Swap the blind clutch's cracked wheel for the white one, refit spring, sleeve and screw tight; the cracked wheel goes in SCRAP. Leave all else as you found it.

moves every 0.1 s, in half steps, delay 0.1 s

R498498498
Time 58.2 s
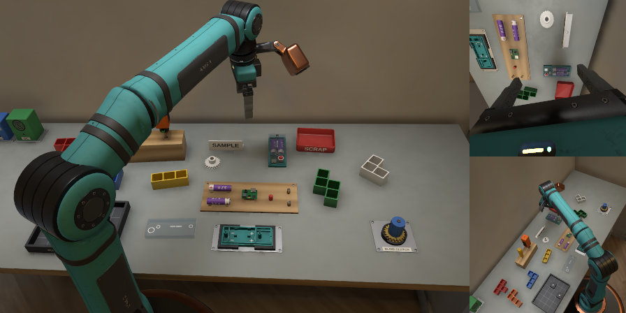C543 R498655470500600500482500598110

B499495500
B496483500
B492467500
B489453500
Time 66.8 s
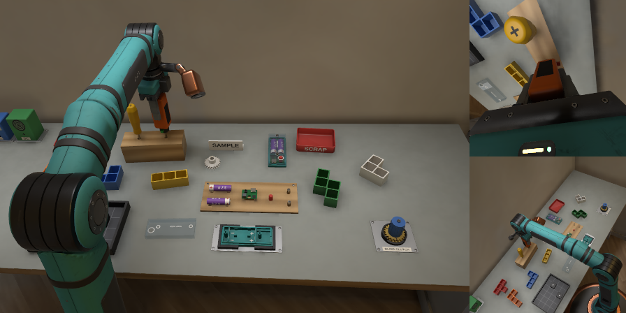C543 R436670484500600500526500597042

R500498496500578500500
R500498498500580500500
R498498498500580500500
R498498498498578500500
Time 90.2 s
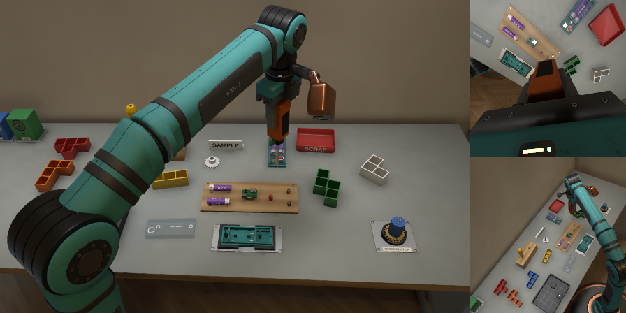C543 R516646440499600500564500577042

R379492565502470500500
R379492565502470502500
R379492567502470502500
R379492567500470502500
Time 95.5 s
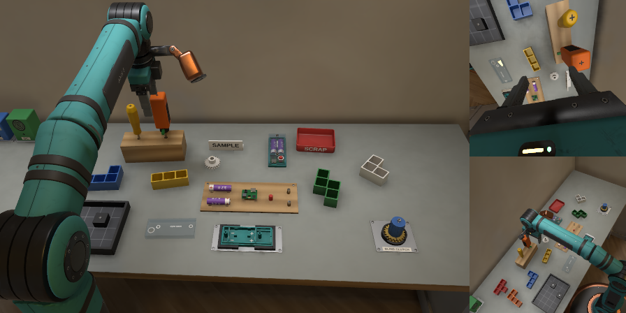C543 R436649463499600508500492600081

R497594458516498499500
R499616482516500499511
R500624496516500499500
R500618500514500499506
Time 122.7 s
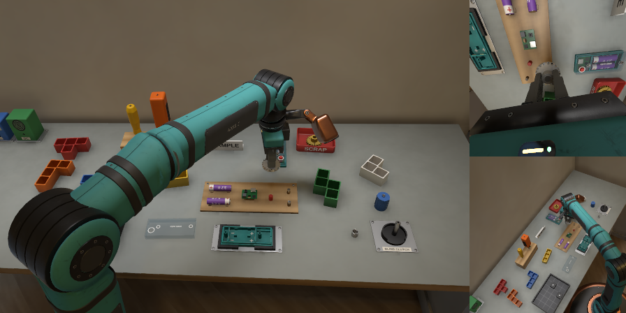C543 R517685442500600501494499600020

R617498423500502500500
R617498423
R617498425500502498500
R619500425
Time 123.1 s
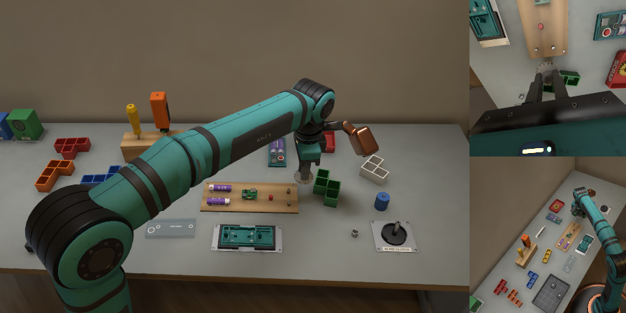C543 R538685430499600500496500600020

R619500425500502498500
R619498425500502498500
R619498425
R617498425498502498500
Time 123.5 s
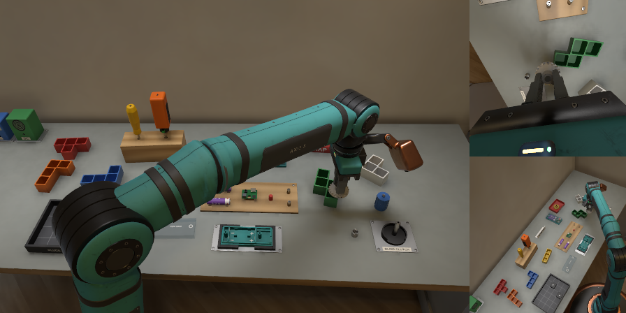C543 R559685417499600501497499600020

R615498425
R609500428500502500500
R592504439500502500500
R571512453
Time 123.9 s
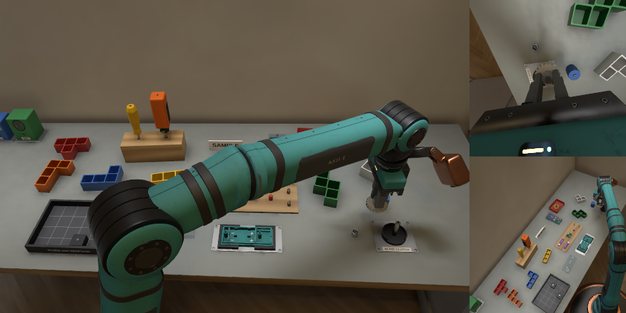C543 R579685405500600500498500600020

R544524471
R523530484
R509526491
R502512496
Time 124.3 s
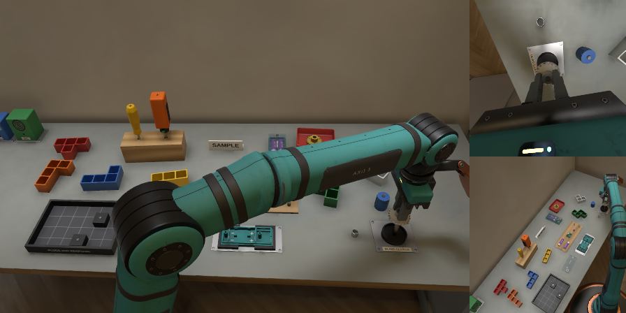C543 R589689399499600500499500600020

hold
hold
hold
R498500500
R498502500
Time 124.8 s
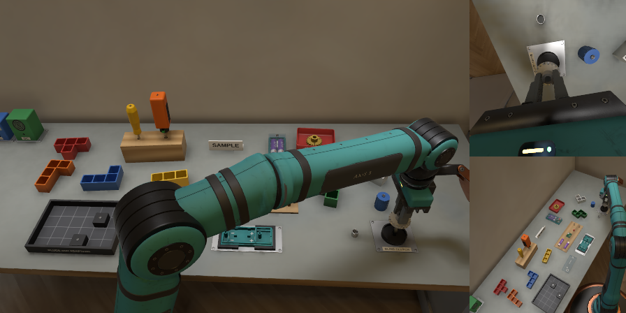C543 R589691398500600500499500600020

R498504500
R498506498
R498506498
R498506498
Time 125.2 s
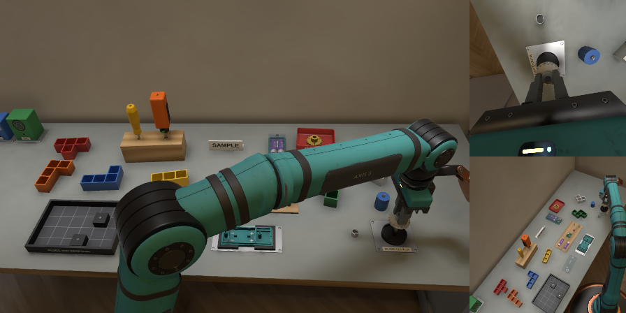C543 R589692399500600500499500600020

R500506498
R500506498
R500504498
R498506498
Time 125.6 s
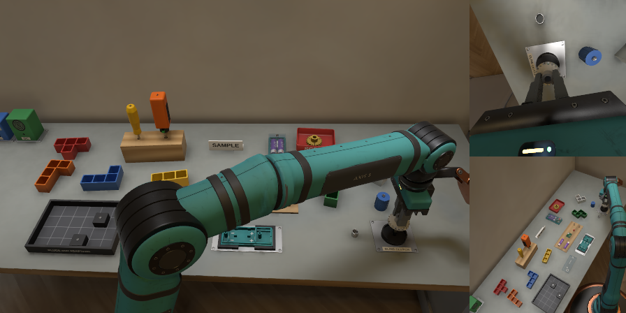C543 R589693399500600500499500600020

R498510498
R498498498
hold
hold
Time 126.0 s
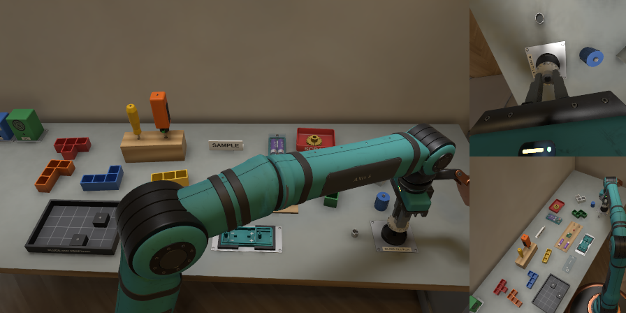C543 R589694399499600500499500600020

hold
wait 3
R500500498
R502500498
R504500498
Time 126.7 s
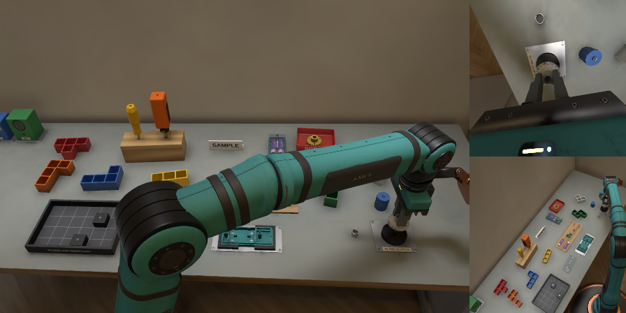C543 R589694399500600500499500600020

R498498498
R492498499
R492498503
R496498504
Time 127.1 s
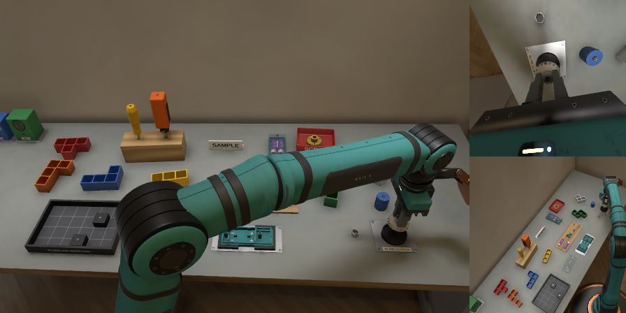C543 R590694399500600500499500600020

R498498498
R498498494
R498498494
R498498498
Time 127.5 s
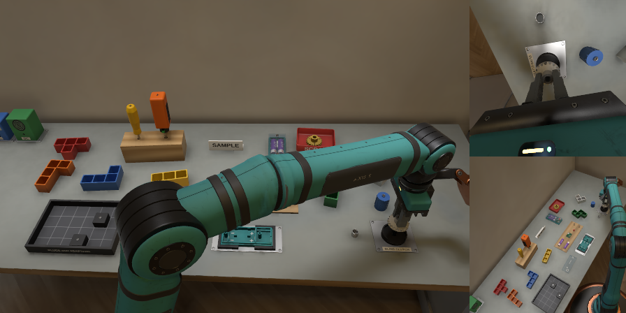C543 R590694398500600500499500600020

R498498500
hold
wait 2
R498500498
R498504498
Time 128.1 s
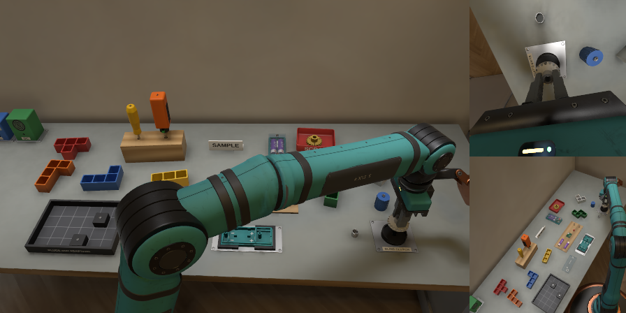C543 R590694399500600500499500600020

R498508498
R498510498
R498512498
R498512498
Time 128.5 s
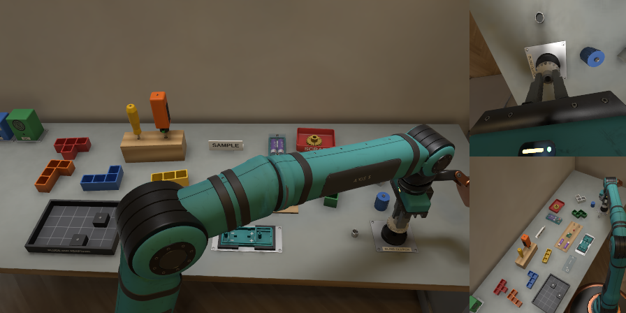C543 R590696399500600500499500600020

R498512498
R498510498
R498510500
R498510500
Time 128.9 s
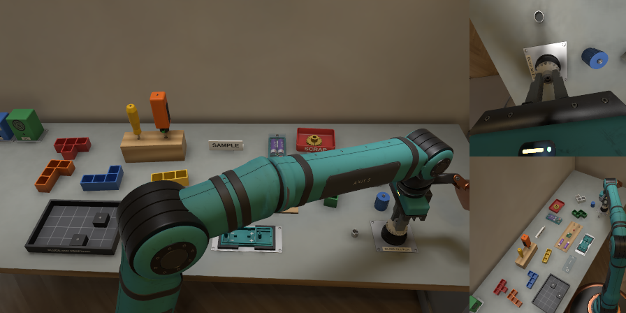C543 R590698399500600500499500600020

R498512500
R498514498
R498512498
R498512498
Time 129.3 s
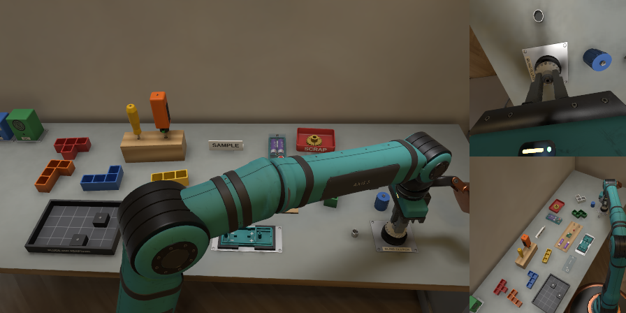C543 R590701399500600500499500600020

R498510498
R498510498
R498512498
R498512498
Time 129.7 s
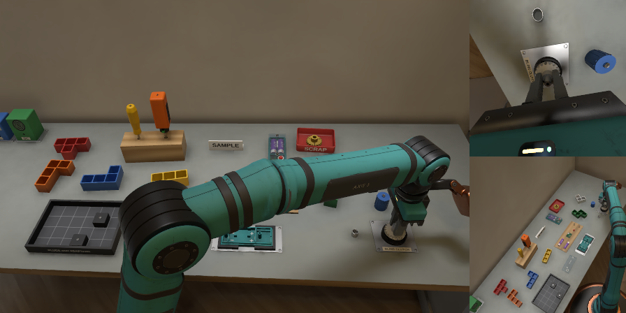C543 R590703399500600500499500600020

R498510500
hold
hold
R498498498500500500518
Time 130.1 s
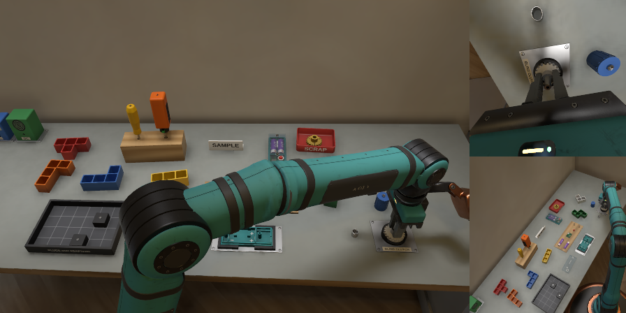C543 R589705399500600500499500600020

hold
hold
hold
hold
R500484498
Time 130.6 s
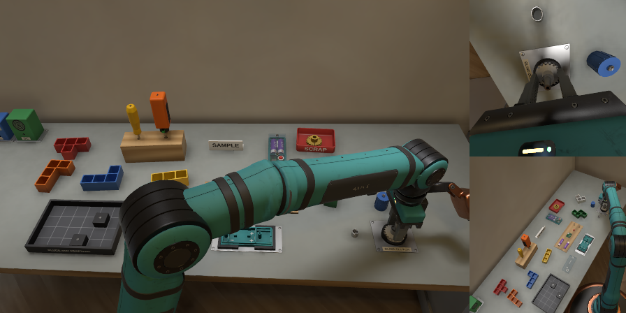C543 R589705399500600500499500600038

R500468498
R498446498
R496432498
R488430499
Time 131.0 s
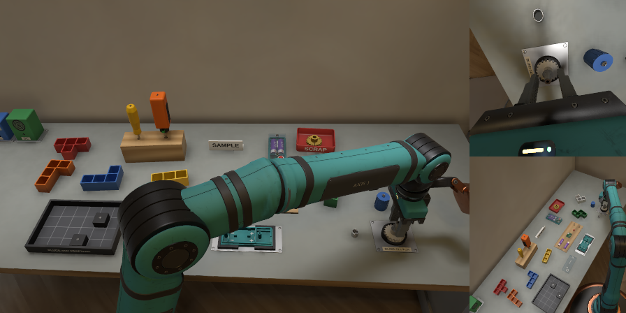C543 R589700399500600500499500600038

R476440500
R452472502
R428500503500500500497
R408526505
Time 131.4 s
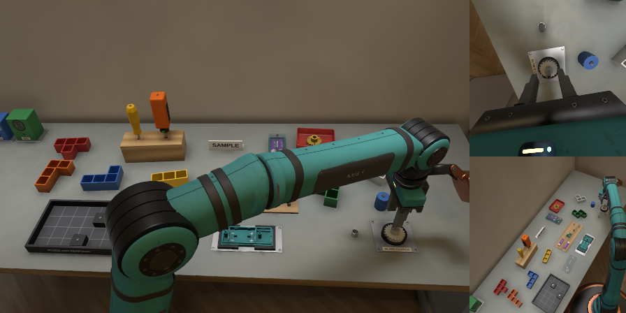C543 R585691399500600500499500600038

R400534507
R412532505
R434524503
R462512501
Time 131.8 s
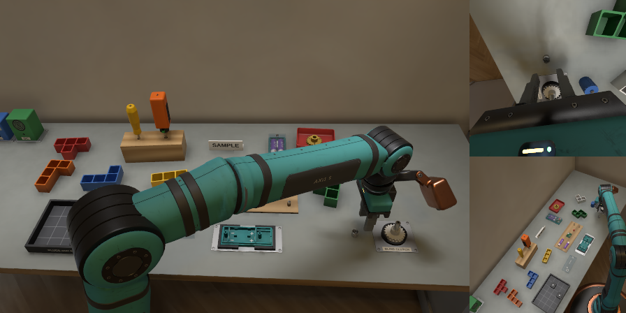C543 R569697400500600500499500600035

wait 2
R498496498
hold
R498500498
R498514498
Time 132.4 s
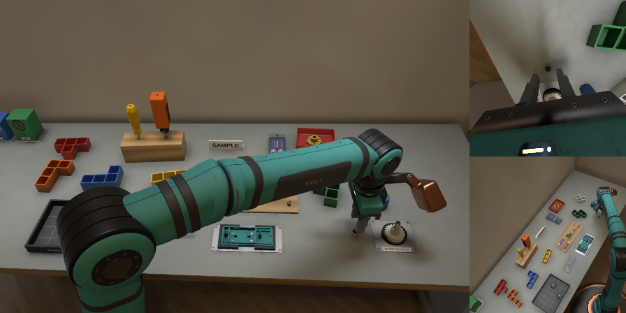C543 R566698400500600500499500600035

R498530498
R498542498
R498546498
R500542498
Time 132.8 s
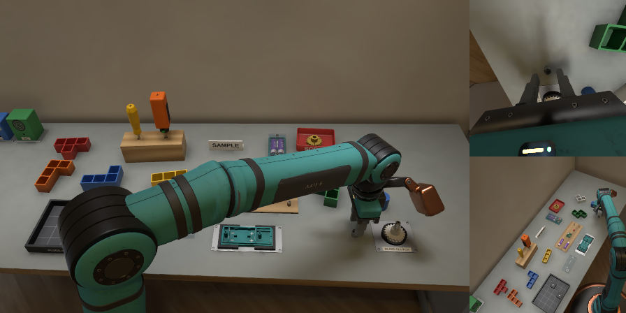C543 R566703400500600500499500600035

R498534498
R498520498
hold
hold
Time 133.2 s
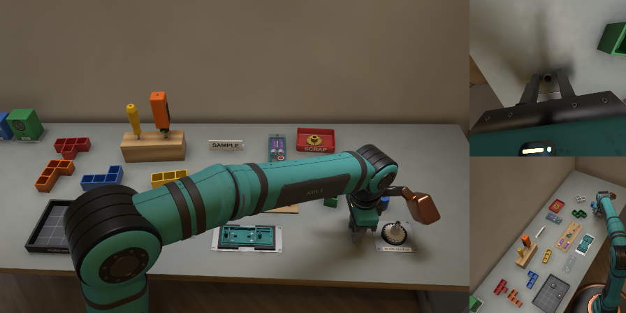C543 R566710400500600500499500600035

R500498498500500500475
hold
hold
hold
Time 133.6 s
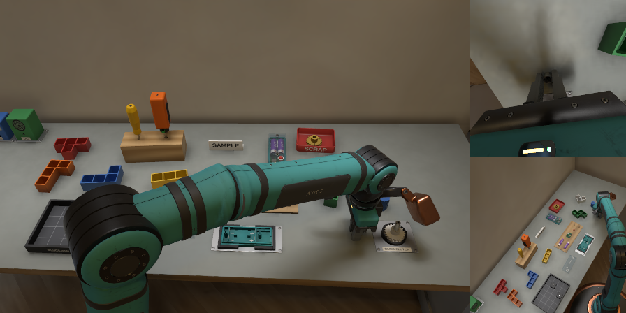C543 R566710400500600500499500600016

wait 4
R498498498
hold
hold
R498484498
R500468498
R504438498
R514418497
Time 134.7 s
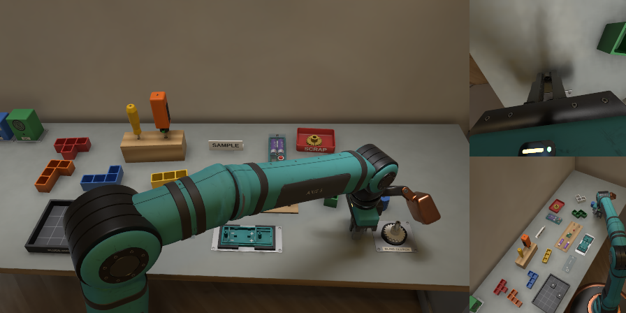C543 R566708400500600500499500600015

R540410495
R568418493
R592436493
R600454493
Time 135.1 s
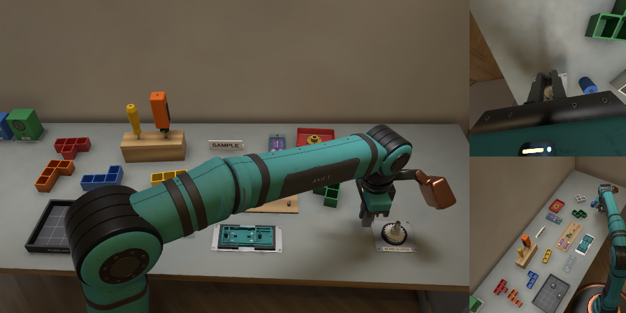C543 R571694400500600500499500600015

R588476493
R568498493
R540520495
R518530497
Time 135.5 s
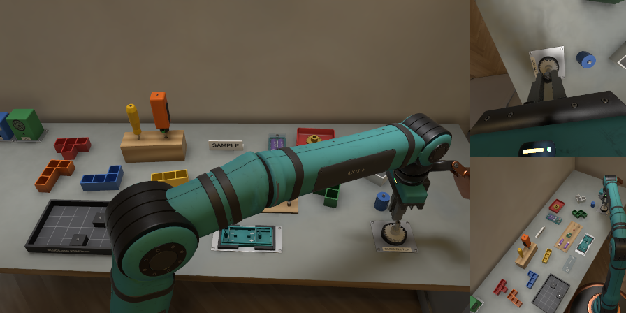C543 R587689399499600500499500600015

R504524498
hold
hold
R498498498
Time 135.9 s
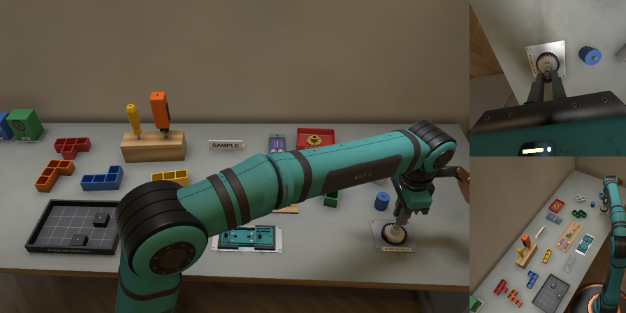C543 R590693399500600500499500600015

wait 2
R500500498
R500502498
R500506498
R498508498
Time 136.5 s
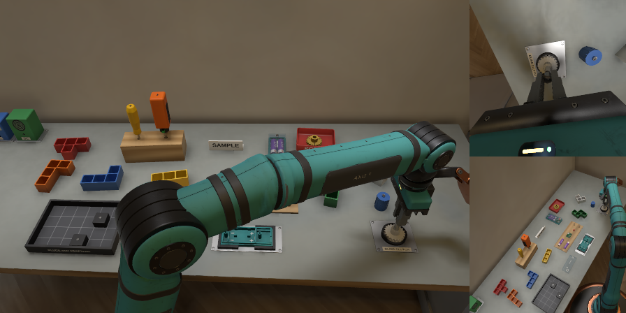C543 R590694399500600500499500600015

R498508498
R498506498
R500504498
R500504498
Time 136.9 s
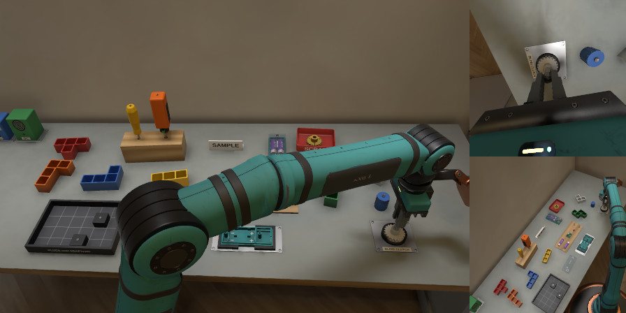C543 R590696399500600500499500600015

R500504498
R498504498
R498506498
R498508498
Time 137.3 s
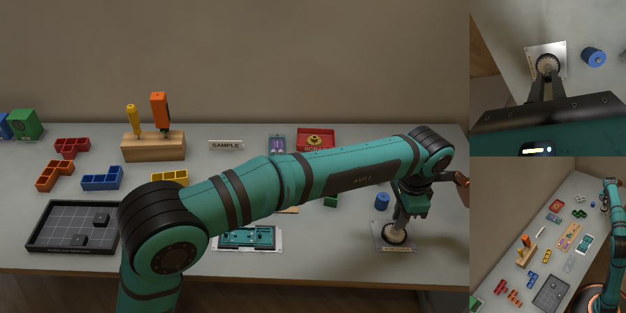C543 R590697399500600500499500600015

R498508498
R498510498
R498510498
R500510498
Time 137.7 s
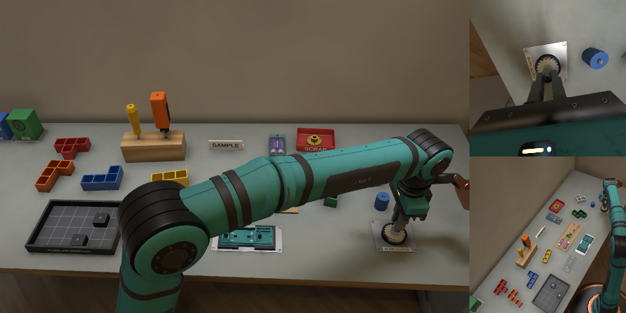C543 R590698399500600500499500600015

R500508498
R500508498
R498508500
R498508500
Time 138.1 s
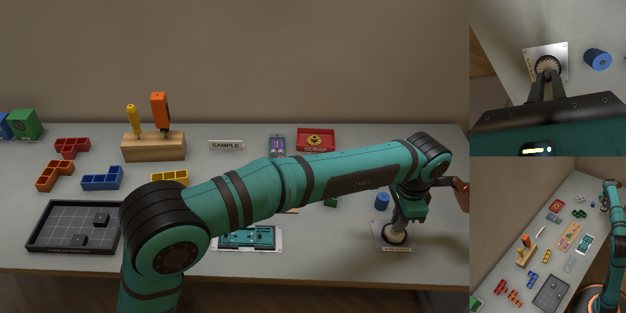C543 R590701399500600500499500600015

hold
R500502498
hold
hold
R500500498500500500518
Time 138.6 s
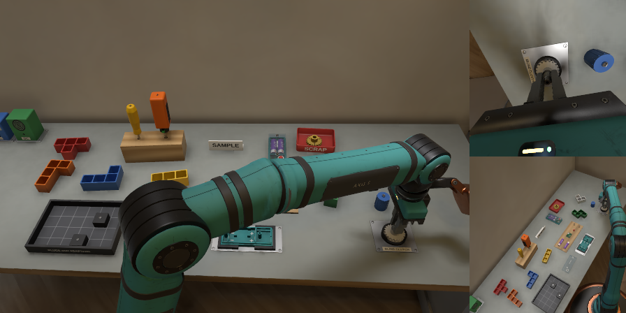C543 R590702399500600500499500600015

hold
hold
hold
R496482498
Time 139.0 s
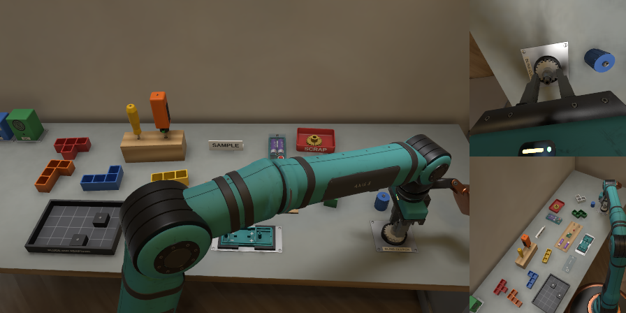C543 R590702399500600500499500600033

R498456498
R496434504
R497426514
R495442536
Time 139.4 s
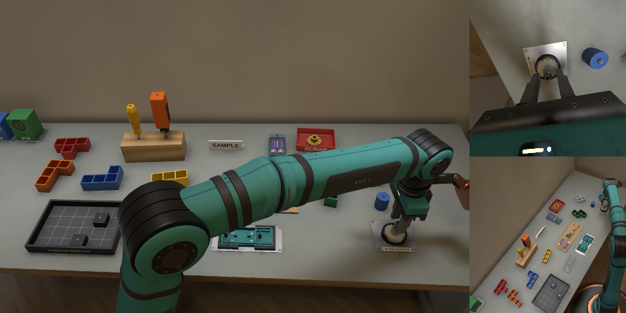C543 R590697399500600500499500600033

R495466565
R495494589502500500512
R493516599
R493524589500500500513
